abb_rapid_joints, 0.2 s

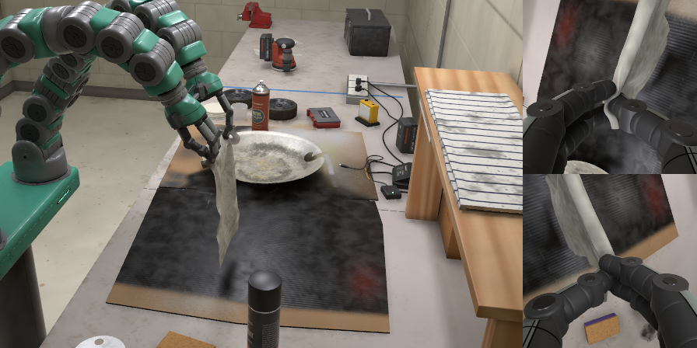R joints -3 7 8 14 -4 25 12, 708 -263 347, 45 13 -88, 86 -34 39, 0, tips 0 -3 146, 12 -1 146, -12 7 147. L joints -2 13 -15 5 19 29 45, 713 -138 345, 46 -17 -87, -87 -28 -40, 0, tips 0 6 146, 12 -3 147, -12 -4 148. Camera 967 -1474 930, -11 88 -45, 99 13 3
T_ROB_R: MoveAbsJ [-2.8,7.0,7.8,13.9,-4.2,25.3,11.9], vmax, fine, tool0;
T_ROB_R: g_MoveTo 0.0;
T_ROB_R: Set_thumb [0.0,-2.7,145.6];
T_ROB_R: Set_index [11.5,-0.8,146.4];
T_ROB_R: Set_middle [-11.5,6.6,147.0];
T_ROB_L: MoveAbsJ [-2.1,12.6,-14.6,5.0,19.3,29.2,45.3], vmax, fine, tool0;
T_ROB_L: g_MoveTo 0.0;
T_ROB_L: Set_thumb [0.0,6.2,145.9];
T_ROB_L: Set_index [11.5,-3.0,147.4];
T_ROB_L: Set_middle [-11.5,-3.7,147.5];

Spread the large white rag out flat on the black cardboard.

T_ROB_R: MoveAbsJ [-1.9,6.7,8.3,13.8,-5.1,25.3,10.1], vmax, fine, tool0;
T_ROB_R: Set_thumb [0.0,12.7,137.3];
T_ROB_R: Set_index [11.5,-11.7,140.4];
T_ROB_R: Set_middle [-11.5,-6.4,141.0];
T_ROB_L: MoveAbsJ [-2.9,13.5,-15.4,2.8,16.2,31.1,51.6], vmax, fine, tool0;
T_ROB_L: Set_thumb [0.0,-9.6,138.1];
T_ROB_L: Set_index [11.5,10.4,140.8];
T_ROB_L: Set_middle [-11.5,10.1,141.1];
